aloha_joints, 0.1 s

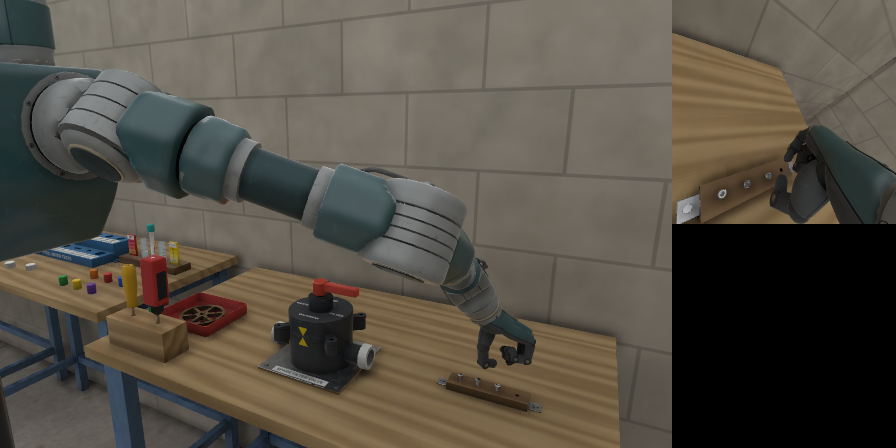R joints 45 65 -71 72 38 -46 76, 547 -516 64, -1 1 -100, 71 -71 -1, 10, tips 18 29 106, 18 65 108, 6 43 74, -10 40 66, -21 39 60. Torso joints 842. Base. Camera -272 -641 538, 84 49 -24, 50 -86 -1
[0.782, 1.131, -1.243, 1.260, 0.671, -0.803, 1.332, 0.10, 0.018, 0.029, 0.106, 0.018, 0.065, 0.108, 0.006, 0.043, 0.074, -0.010, 0.040, 0.066, -0.021, 0.039, 0.060, 0.842, 0.000, 0.000, 0.000]

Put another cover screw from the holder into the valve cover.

[0.763, 1.101, -1.244, 1.212, 0.653, -0.771, 1.340, 0.11, 0.018, 0.029, 0.106, 0.018, 0.064, 0.108, 0.006, 0.043, 0.074, -0.010, 0.040, 0.066, -0.021, 0.039, 0.060, 0.842, 0.000, 0.000, 0.000]
